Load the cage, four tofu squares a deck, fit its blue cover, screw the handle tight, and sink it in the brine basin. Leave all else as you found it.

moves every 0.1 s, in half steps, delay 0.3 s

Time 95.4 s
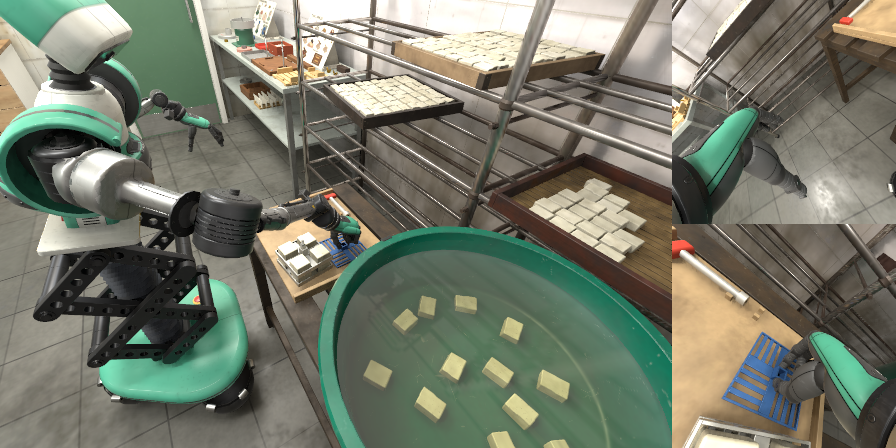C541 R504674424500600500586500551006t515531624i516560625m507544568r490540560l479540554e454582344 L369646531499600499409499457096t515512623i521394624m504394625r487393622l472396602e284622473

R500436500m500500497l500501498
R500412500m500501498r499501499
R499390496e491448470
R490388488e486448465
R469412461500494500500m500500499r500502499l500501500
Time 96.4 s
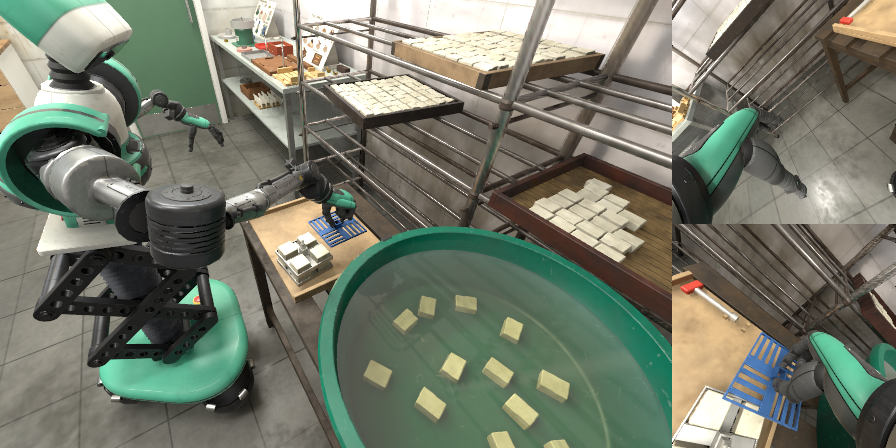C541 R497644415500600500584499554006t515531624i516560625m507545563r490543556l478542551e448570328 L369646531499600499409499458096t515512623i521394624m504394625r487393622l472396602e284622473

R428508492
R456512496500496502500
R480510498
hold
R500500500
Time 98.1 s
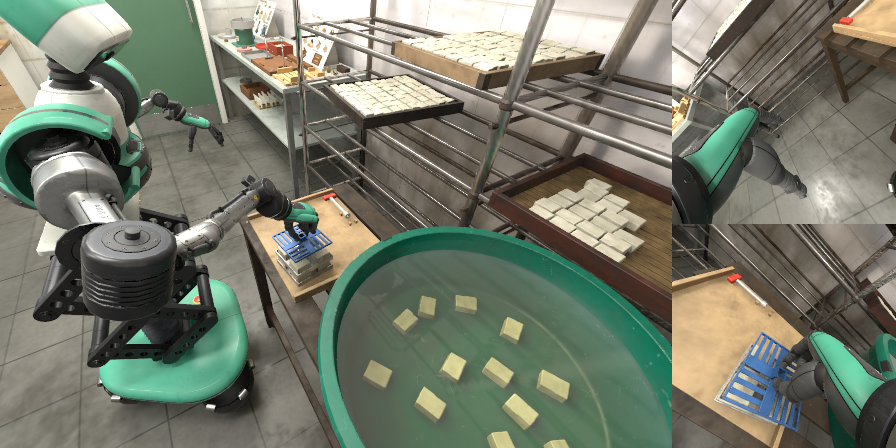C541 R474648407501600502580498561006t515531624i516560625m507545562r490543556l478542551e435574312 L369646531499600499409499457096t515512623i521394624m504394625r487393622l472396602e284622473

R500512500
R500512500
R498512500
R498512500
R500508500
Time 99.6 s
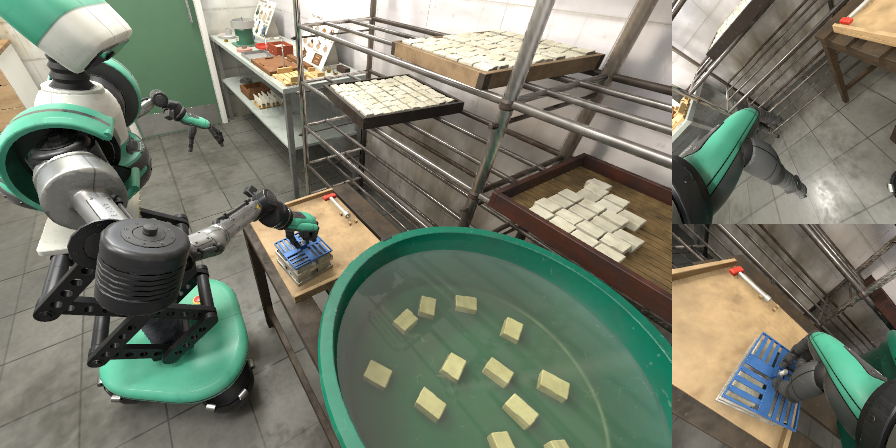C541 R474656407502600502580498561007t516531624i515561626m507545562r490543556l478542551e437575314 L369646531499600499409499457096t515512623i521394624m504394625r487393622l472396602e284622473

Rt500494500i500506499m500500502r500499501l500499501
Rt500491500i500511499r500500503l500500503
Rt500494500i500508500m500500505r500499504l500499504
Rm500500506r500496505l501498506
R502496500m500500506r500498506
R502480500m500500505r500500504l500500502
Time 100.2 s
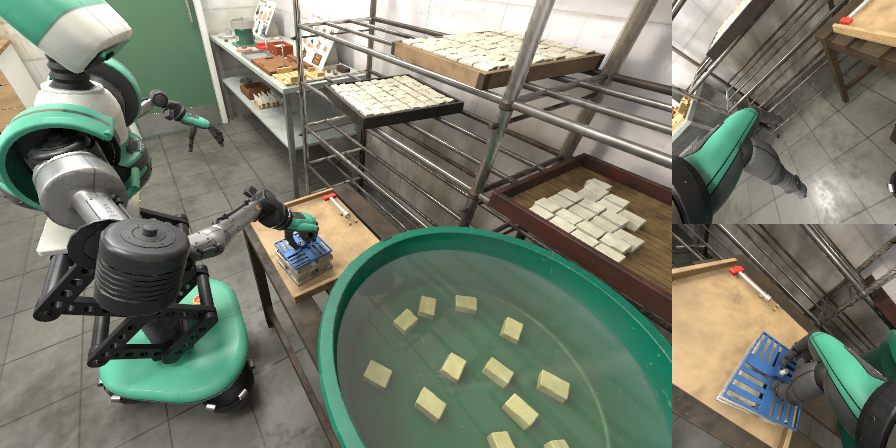C541 R474656407502600502580498561017t516524624i516568625m507545564r490543557l478542552e437575314 L369646531499600499409499457096t515512623i521394624m504394625r487393622l472396602e284622473

R503466507t499497500i499502500m500499505r500501503l500500502
R507464538500502500500t499492500i499508500r500500502
R515474572t500487500i500513500
R523494604500504500500t500488500i500512500e577488598
R526512619500506500500l501499500
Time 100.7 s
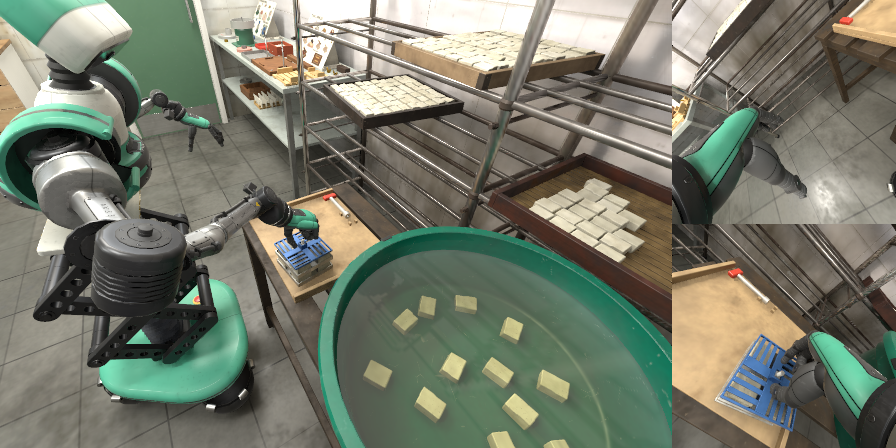C541 R474653407502600502580498560023t515521624i515573626m507544573r490541564l478540558e436574314 L369646531499600499409499457096t515512623i521394624m504394625r487393622l472396602e284622473

R527522625500506500500
R525524625500506502500
R527524625500506500500
R527524625500506500500e526520631
R527524625e513520633
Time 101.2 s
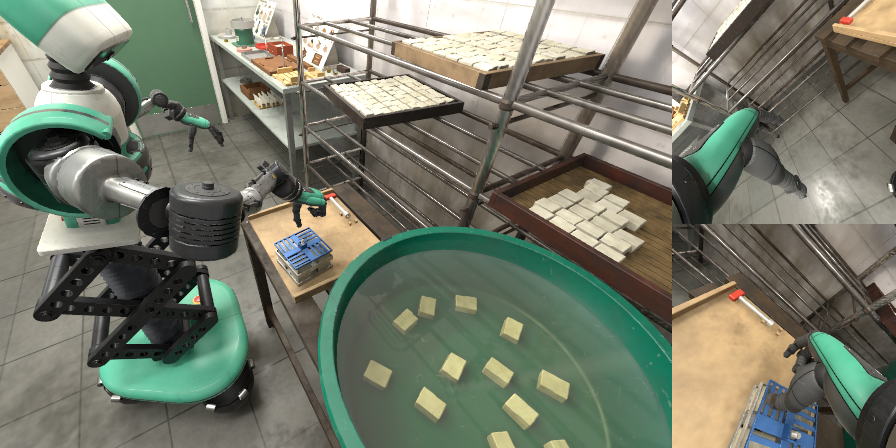C541 R479652432501600501582498557044t515507624i515587626m507544574r490540566l479539559e452573337 L369646531499600499409499457096t515512623i521394624m504394625r487393622l472396602e284622473

R527522625500504498500e501524633
R527522625500506498500e487530632
R527524623500506500500e475534632
R525522617500506500500e462536627
R521526602e451538617
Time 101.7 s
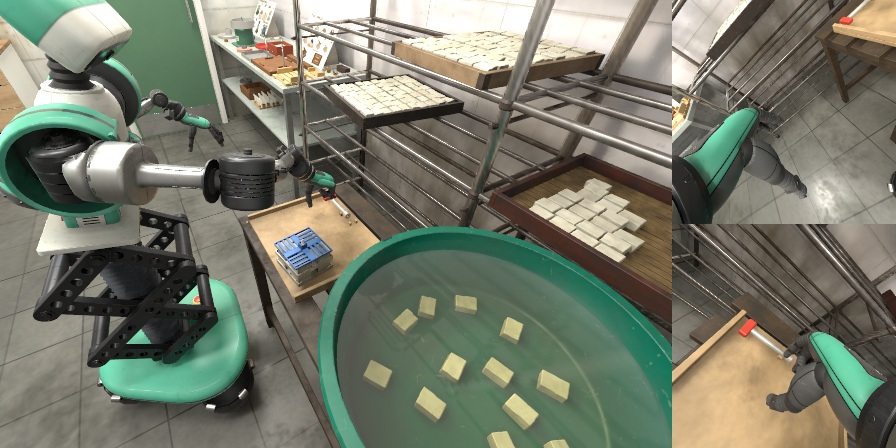C541 R486658463500600500584500554044t515506624i515587626m507544574r490540566l479539559e458579370 L369646531499600499409499457096t515512623i521394624m504394625r487393622l472396602e284621473

R516528568
R510530534503502496500
R506522509
hold
hold
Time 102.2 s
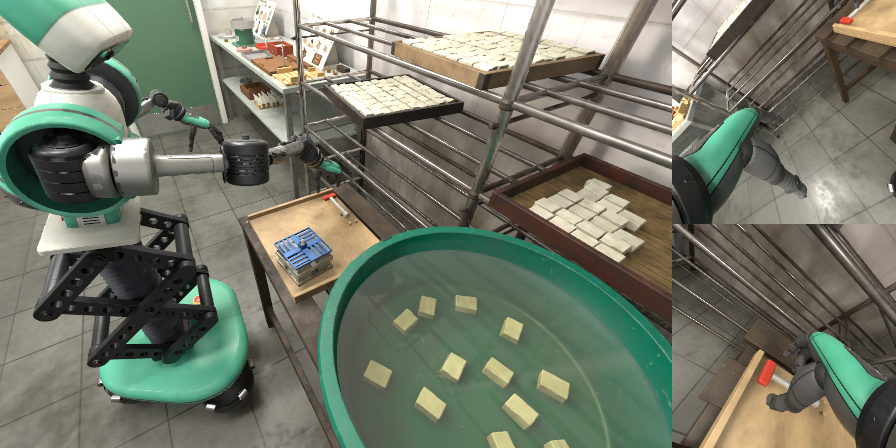C541 R491664490499600499586501551044t515506624i515587626m507544574r490540566l479539559e448587400 L369646531499600499409499457096t515512623i521394624m504394625r487393622l472396602e284621473

hold
R500514502
R498530502
R497538504500502500500
R500532502e484530511
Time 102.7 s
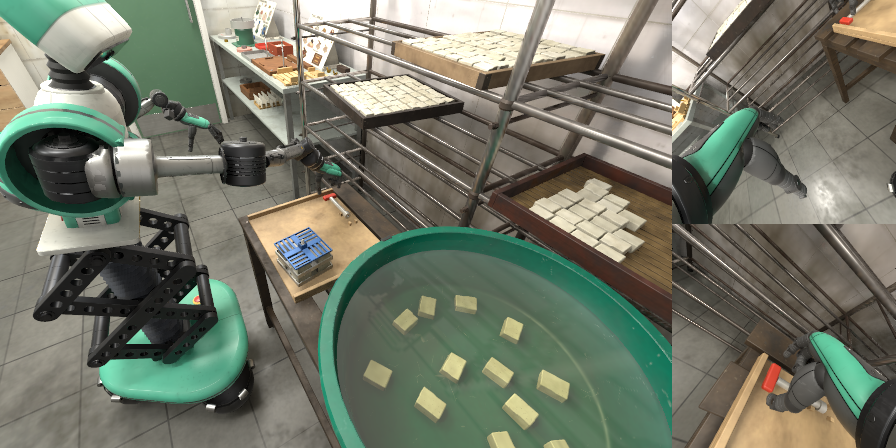C541 R492667491500600500587500550044t515506624i515587626m507544574r490540566l479539559e446589402 L369646531499600499409499457096t515512623i521394624m504394625r487393622l472396602e284621473

R498520500e491524504
hold
hold
Rt500504500i500499500
Rt500506500i500496500
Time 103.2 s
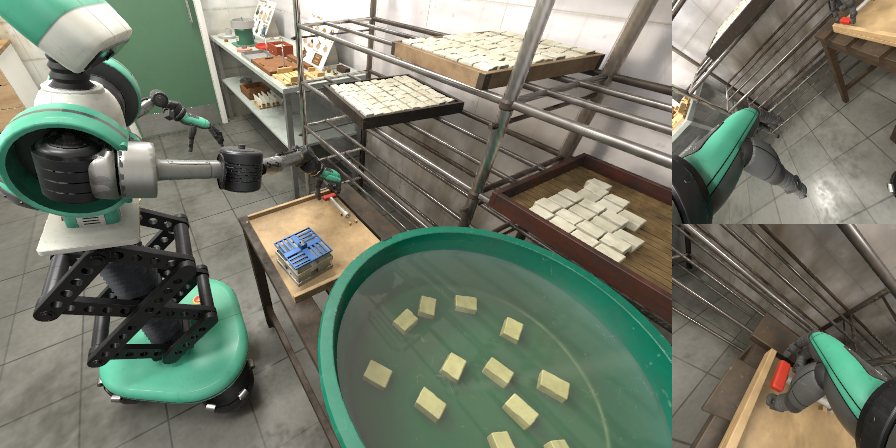C541 R491675492500600500587500549044t515506624i515587626m507544574r490540566l479539559e443595404 L369646531499600499410499457096t515512623i521394624m504394625r487393622l472396602e284622473

hold
Rt500505500i500496500
Ri500496500
Rt500503500i500496500
Rt500503500i500496500
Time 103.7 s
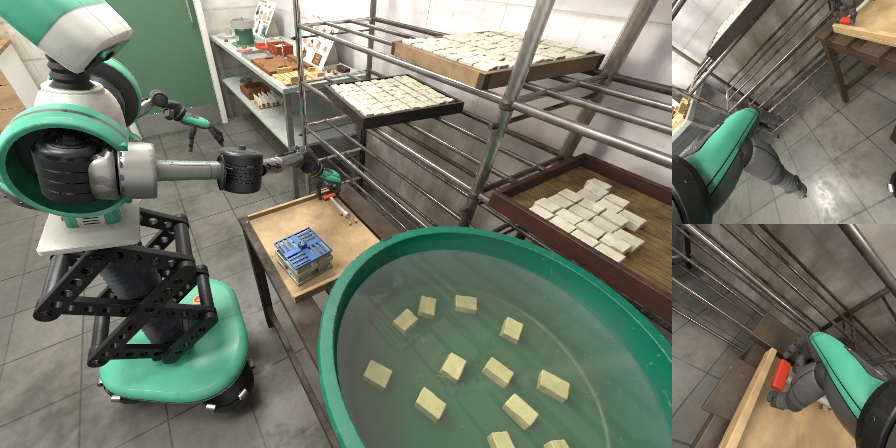C541 R491674492500600500587500549038t515511624i515584626m507544574r490540566l479539559e443595404 L369646531499600499409499457096t515512623i521394624m504394625r487393622l472396602e284622473

Rt500503500i500495500
Rt500499500i500500499
Rt501503500i501496500m500500499
Rt501506500i501494500m500500497r500500497l500500498
hold
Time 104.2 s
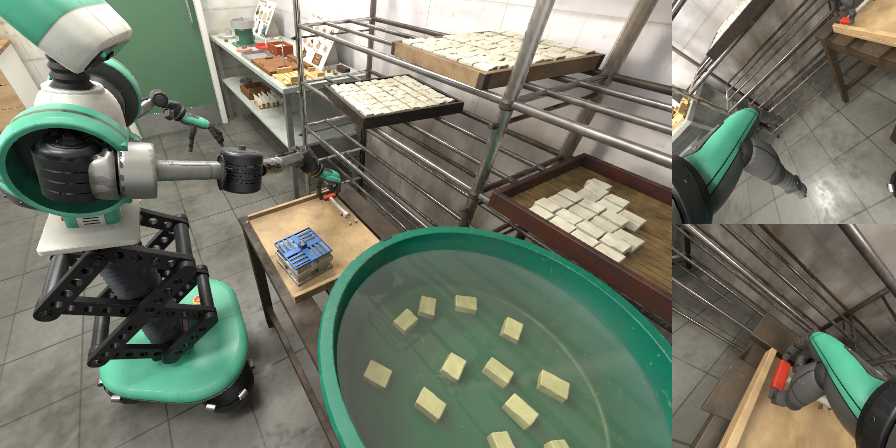C541 R491674492500600500587500549032t515515624i515579626m507544574r490540566l479539559e443595404 L369646531499600499409499457096t515512623i521394624m504394625r487393622l472396602e284622473

Rt500506499i500494499m500500497r500500497l501500497
Rm500500497r500500497
R500490498i500494499m500500497l501501498
R503474496m500500497r500501498l500501498
R506452489
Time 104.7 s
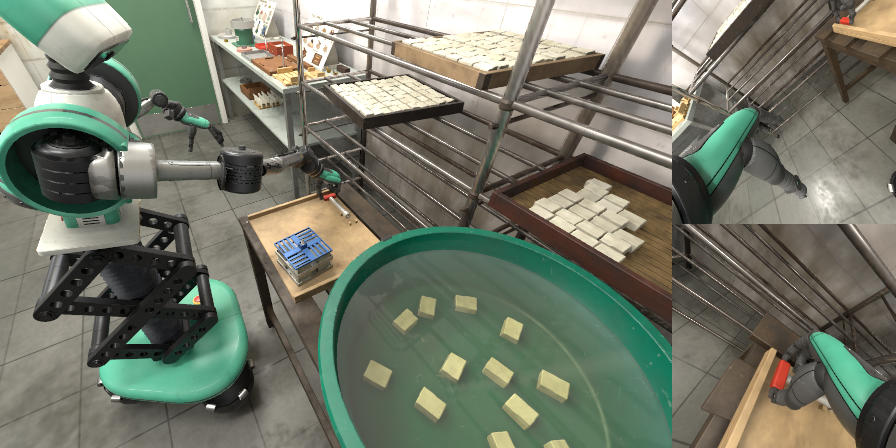C541 R491674492500600500587500549031t515515624i515578626m507544571r490540563l479539557e443595404 L369646531499600499409499457096t515512623i521394624m504394625r487393622l472396602e284622473

R510432481
R516422470m500500499r500501498l500501499
R522420461
R527426452498500502500e531454445
R531432445e528456440
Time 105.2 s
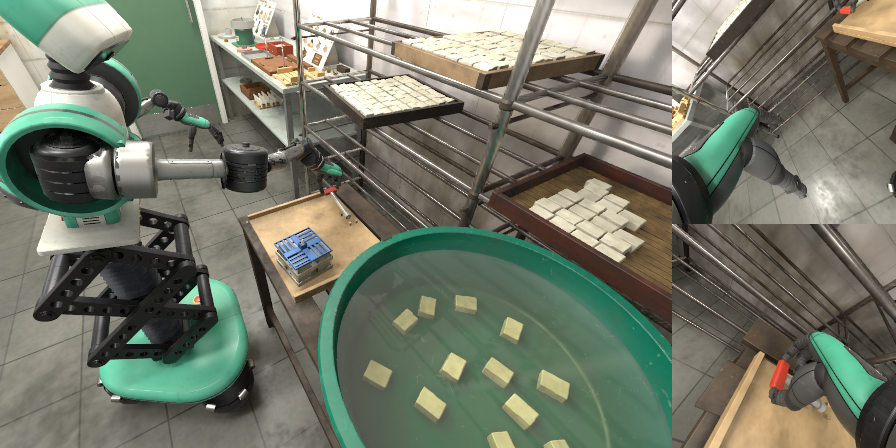C541 R493664489501600501587499549031t515515624i515578625m507544567r490541560l479540554e447591399 L369646531499600499409499457096t515512623i521394624m504394625r487393622l472396602e284622473

R534442437e524462437
R538452430e521472433
R540464426e515478434
R541476424e510486435
R537486434e507490444
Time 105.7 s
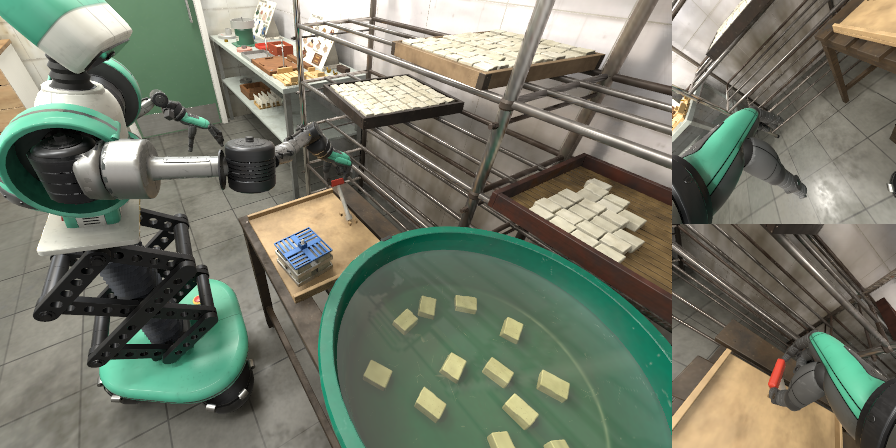C541 R500648476500600500587500549031t515515624i515578625m507544567r490542559l479541554e455581385 L369646531499600499409499457096t515512623i521394624m504394625r487393622l472396602e284622473

R528496448
R516500468
R507500485
R503500496
hold
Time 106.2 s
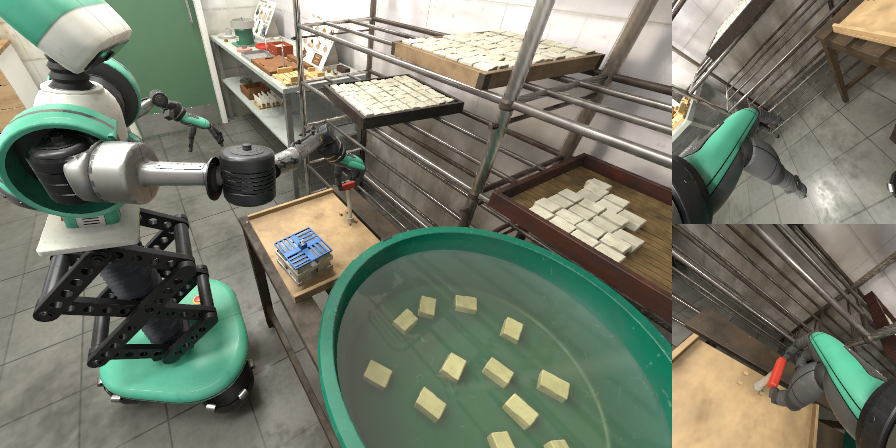C541 R509643460500600500587500549030t515516624i515578625m507544567r490542559l479541554e458577370 L369646531499600499410499457096t515512623i521394624m504394625r487393622l472396602e284622473

hold
hold
Lt517491502i501493497m500497500
Lt548461497i502480490m500484497r499493498l499498499
Lt559431479i504471482m500471491r498479491l496494496
Lt536413459i505470476m500463482r497474486l492488490
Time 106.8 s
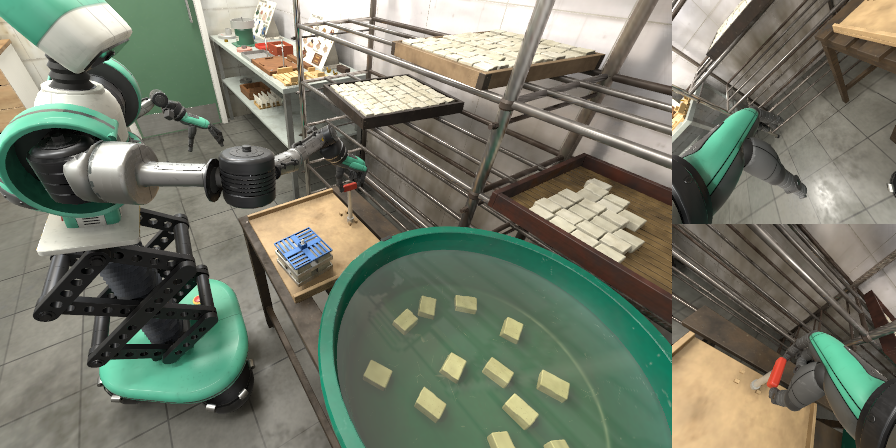C541 R509643459500600500587500549031t515515624i515578625m507544567r490542559l479541554e458577369 L369646531499600499409499457096t515512623i521394624m504394625r487393622l472396602e284622473

Lt497422456m500471481r496474481l491486488
Lt481452471m501486489r497484486l492487487
Lt481479489m501494493r498490490
Lt488493498
Rt500509499i501492499r499500500 L502500498t494497499l499498497
